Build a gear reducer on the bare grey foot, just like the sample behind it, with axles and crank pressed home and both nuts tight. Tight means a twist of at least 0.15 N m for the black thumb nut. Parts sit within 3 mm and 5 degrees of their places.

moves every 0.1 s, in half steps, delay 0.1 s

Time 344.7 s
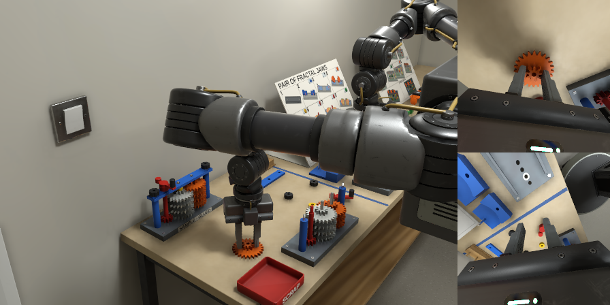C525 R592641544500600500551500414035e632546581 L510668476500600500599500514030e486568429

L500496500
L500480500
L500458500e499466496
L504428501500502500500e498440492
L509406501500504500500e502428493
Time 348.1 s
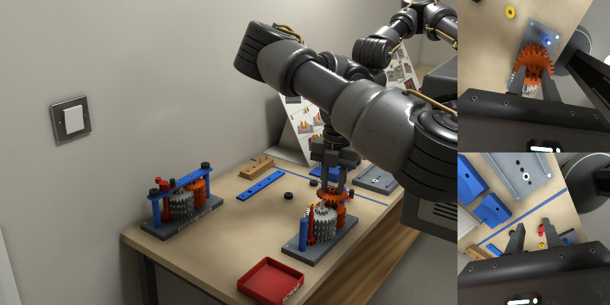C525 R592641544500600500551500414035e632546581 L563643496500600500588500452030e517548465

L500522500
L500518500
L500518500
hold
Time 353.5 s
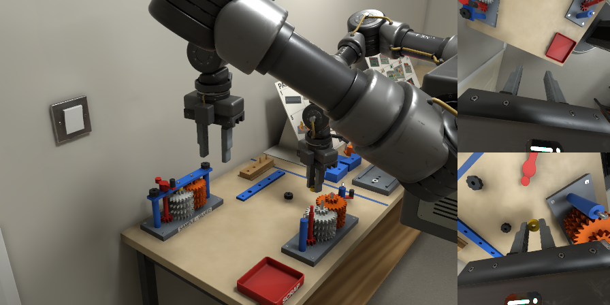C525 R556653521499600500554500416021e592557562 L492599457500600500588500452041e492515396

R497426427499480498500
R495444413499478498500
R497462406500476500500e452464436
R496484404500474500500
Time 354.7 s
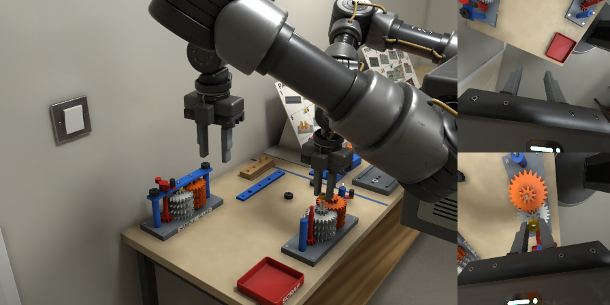C525 R555640486500600500578500437021e575546538 L492600457500600500588500452041e492516396

hold
R500508500
R498514501
R498518501
R500516500
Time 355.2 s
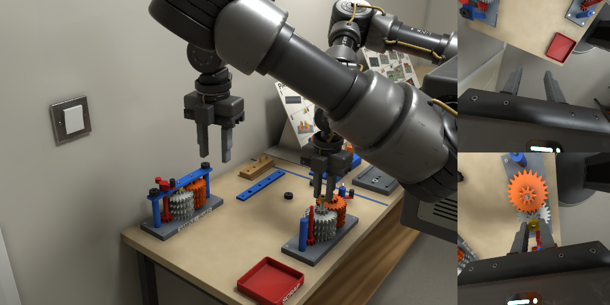C525 R555642486500600500578500437021e574547538 L492600457500600500588500452041e492516396

hold
hold
R500500500
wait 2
R500510500
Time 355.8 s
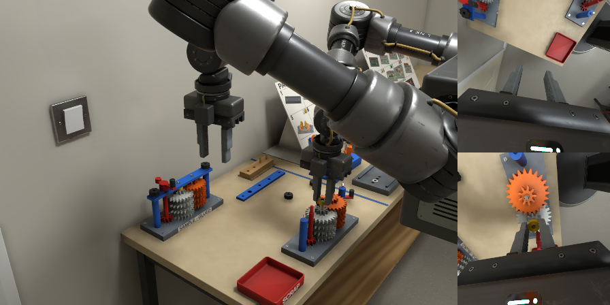C525 R555644486500600500578500437021e574549538 L492600457500600500588500452041e492516396

R500520500
R500524500
R500520500500500500514
R502512499500500500511
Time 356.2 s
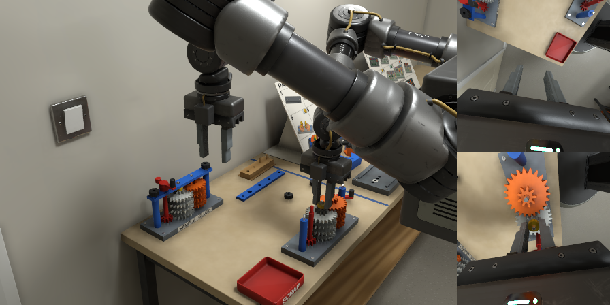C525 R555647486500600500578500437021e573551538 L492600457500600500588500452041e492516396

hold
hold
R500496500
R498480501
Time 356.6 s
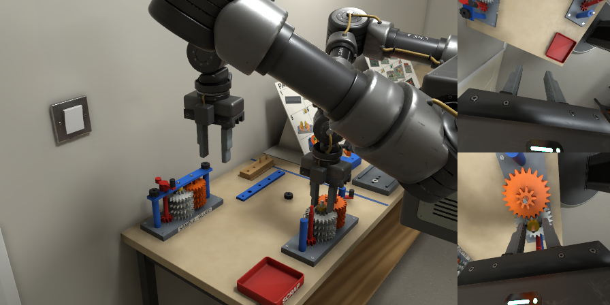C525 R555648486500600500578500437032e573553538 L492600457500600500588500452041e492516396

R501460502
R504440505
R511430513500500500503e525436511
R523446532e535450529
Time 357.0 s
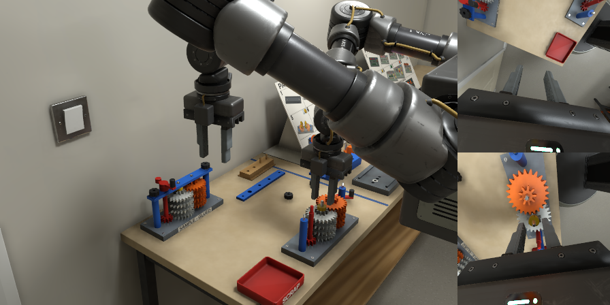C525 R555641487499600500578500437032e575547539 L492600457500600500588500452041e492516396

R532472555
R529498577
R513508592499502498503
R481510599
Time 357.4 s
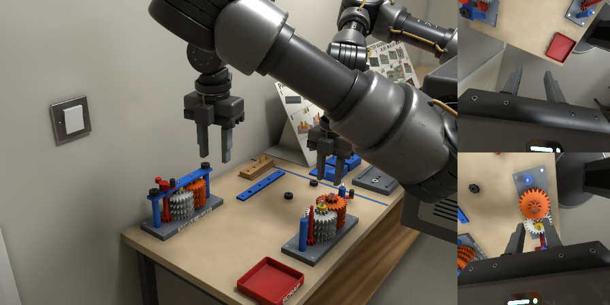C525 R560634496499600500578501437035e583541548 L492600456500600500588500452041e492516396

R453504595500500500500
R435500597e524502524
R430500596e515500514
R430500596e506500504
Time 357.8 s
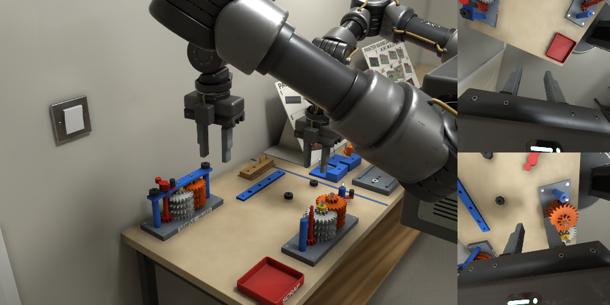C525 R553635516500600499578500437038e591543557 L492599457500600500588500452041e492516396

R430500596503500501503
R430500594
R429500592501500502504
R431504592
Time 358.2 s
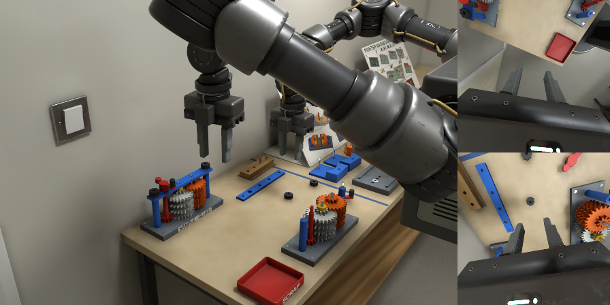C525 R539635535500600500578500437040e591543557 L492600457500600500588500452041e493516396

R433510587
R446534572
R460560551
R477586526
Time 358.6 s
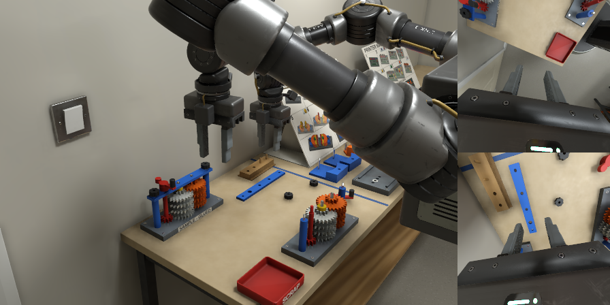C525 R526638552500600499578500437042e584548553 L492600457500600500588500452041e493516396

R490598509e479562486
R498588501e487554492
R499566498
R499536496
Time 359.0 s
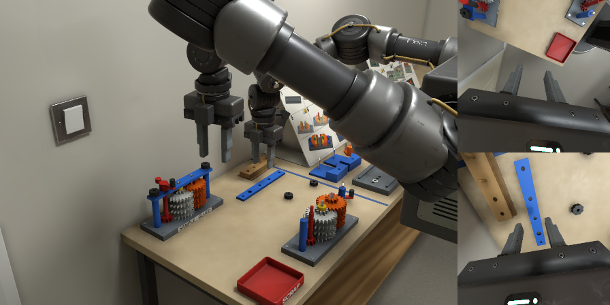C525 R523655556500600499578500437042e580560550 L492599457500600500588500452041e492515396

R499516498
hold
hold
hold
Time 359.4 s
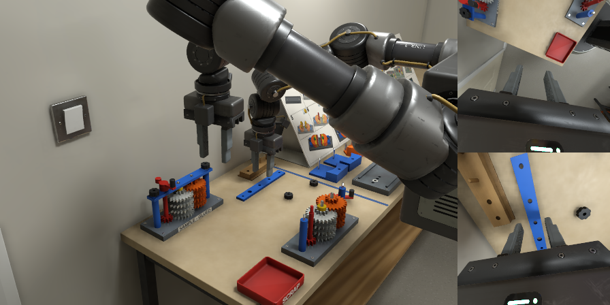C525 R523660556500600500578500437042e579564549 L492600457500600500588500452041e492515396

R499518498
R499536498
R499550498
R497546499
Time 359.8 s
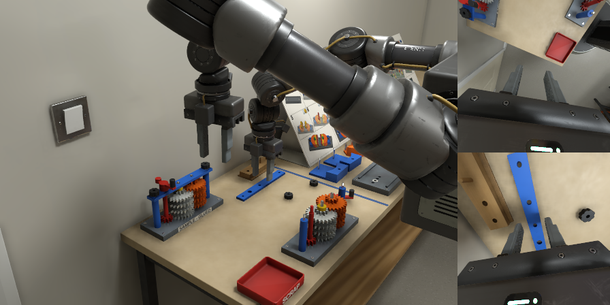C525 R523665555500600500578500437042e579567548 L492600457500600500588500452041e492515396

R499532498
hold
R501502502
R500500500
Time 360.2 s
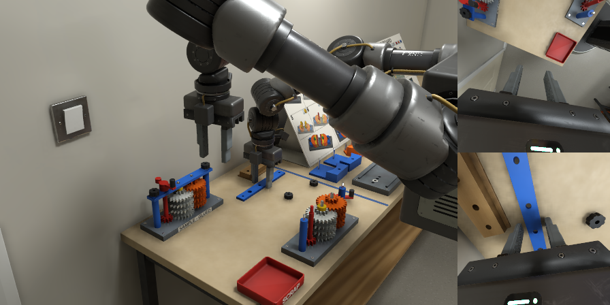C525 R522670555500600500578500437042e578572547 L492600457500600500588500452041e492515396

R500500500500500500460
R500500500500500500460
R500500500500500500460
hold
R502498499500500500472
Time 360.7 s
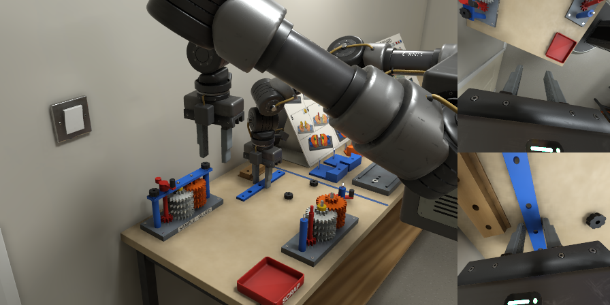C525 R522670555499600500578500437028e578572547 L492600457500600500588500452041e492515396

hold
R500496500
R500480500
R499458498
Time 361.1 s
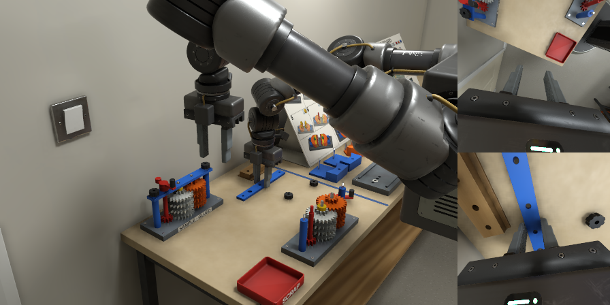C525 R523670555500600500578500437027e578572547 L492600457500600500588500452041e492515396

R506428492
R512410477
R523406455
R536420429499500498500e526430521
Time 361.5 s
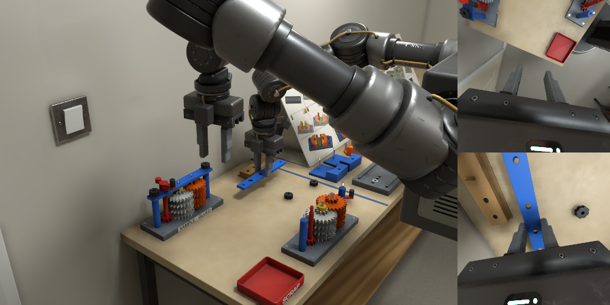C525 R523658553499600500578501437027e581562551 L492600457500600500588500452041e492515396

R546432414e524434515
R548440407e521452512
R550448400e514462506
R551458399e506470498
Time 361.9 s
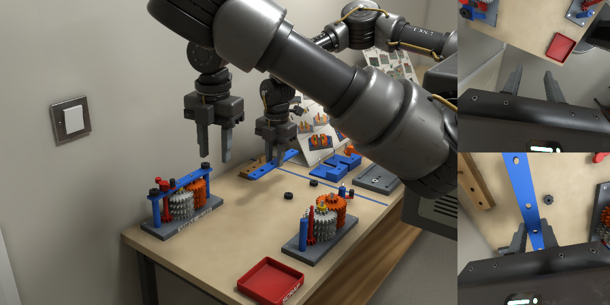C525 R531643538499600501578501437027e586550555 L492600457500600500588500452041e492515396

R553468397e497478490
R553476392e489470478
R553488392e481468468
R555496390e473478461
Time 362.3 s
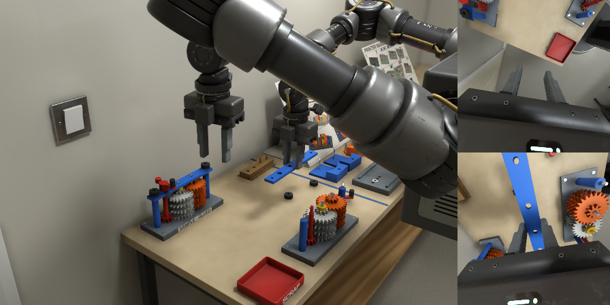C525 R542636518499600500578501437027e586544553 L492600457500600500588500452041e492515396

R553506392e465498457
R551510399e462506455
R541510419
R531506440
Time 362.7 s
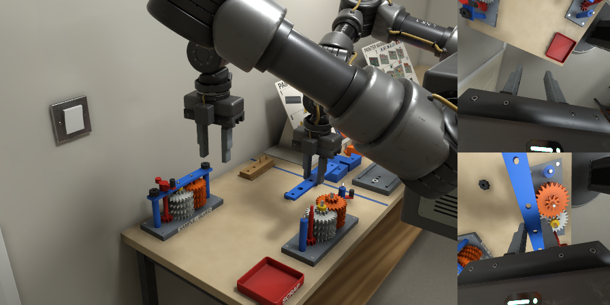C525 R553637497499600500578501437027e580541545 L492599457500600500588500452041e492515396

R516504465
R510502484
hold
hold
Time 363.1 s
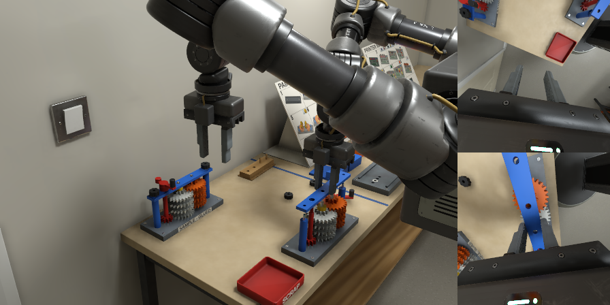C525 R557638489500600500578500437027e576542540 L492600457500600500588500452041e492515396

R500500500
hold
hold
R500508500
R500516500
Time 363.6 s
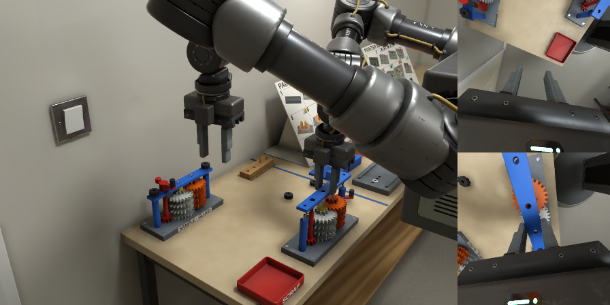C525 R557638489500600500578500437027e576543540 L492600457500600500588500452041e492515396

R502520499
R502518499
R500516500
R500514500
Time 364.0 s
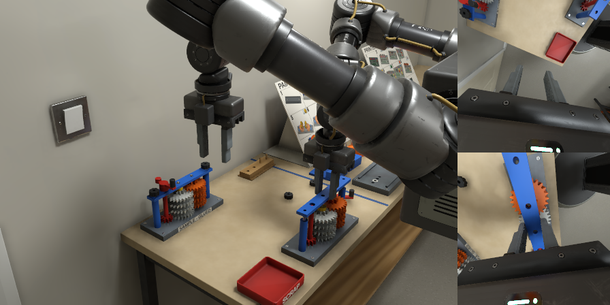C525 R557641489500600500578500437027e576545540 L492600457500600500588500452041e492515396

R500510500
hold
hold
hold
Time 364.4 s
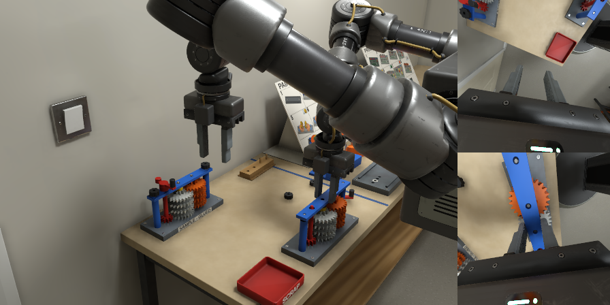C525 R557643489500600500578500437027e575547540 L492600457500600500588500452041e492515396

R500508500
R500514500
R502512499
hold
hold
